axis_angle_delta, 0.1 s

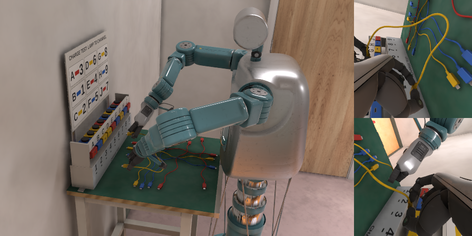R 519 75 167, 57 -2 -82, 6 100 1, 3, tips 17 34 106, 25 58 108, 6 45 62. L 502 178 76, 57 11 -82, -19 98 1, 3, tips 17 -34 106, 20 -59 108, 7 -45 62. Base. Camera 155 1277 847, 13 -89 -43, -98 -17 5

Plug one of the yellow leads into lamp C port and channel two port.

right position: 2.7 2.4 -0.8; rotation: -0.03 0.01 1.00 3.3; gripper: 0.0; thumb: 0.2 1.7 -1.0; index: -0.4 -1.4 -0.9; middle: 0.0 -0.1 0.1
left position: 3.4 -0.1 -1.0; rotation: 0.00 0.00 -1.00 8.3; gripper: 0.0; thumb: 0.2 -1.7 -0.9; index: 0.2 1.6 -0.9; middle: 0.0 0.0 0.0
base: 0.0 0.0 0.0
